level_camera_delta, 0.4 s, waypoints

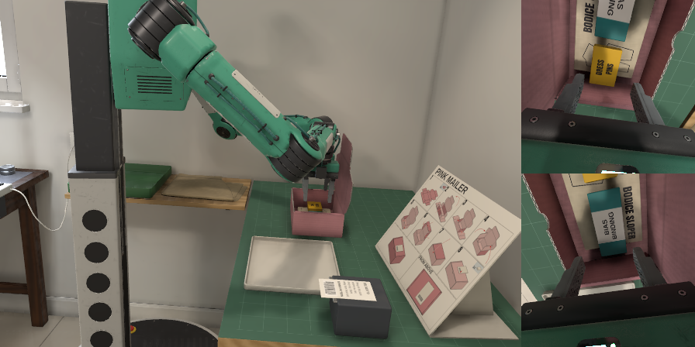R 205 470 1328, 0 100 0, 100 0 -5, 66. L 212 473 1456, 0 100 -1, -100 0 4, 64. Base. Camera 577, 1 29 96, 100 -5 0

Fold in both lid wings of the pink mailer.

R498448459500500500486 L501448542491500500487 B500500500
